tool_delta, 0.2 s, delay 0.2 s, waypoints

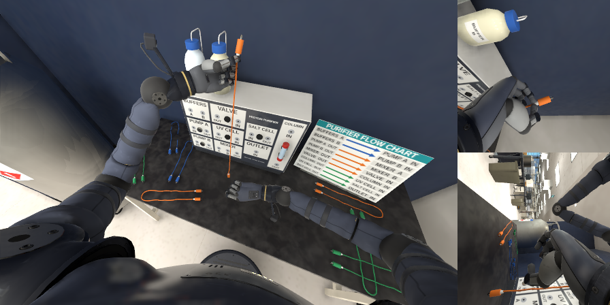R 16 627 298, -58 52 63, -82 -38 -43, 21, tips 16 22 107, 17 72 107, 6 44 74, -10 40 66, -22 39 60. L 32 150 415, 92 -37 -13, -27 -34 -90, 0, tips 18 -37 106, 19 -53 108, 6 -45 65, -10 -43 57, -22 -41 52. Base. Head 11 52. Camera 763, 0 78 62, 100 0 0

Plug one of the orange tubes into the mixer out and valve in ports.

R500500500500500500499t500500500i500500500m500500499r500500500l500500499 L497499499500501499500t500495497i501505497m500500500r500500499l500500499 B500500500
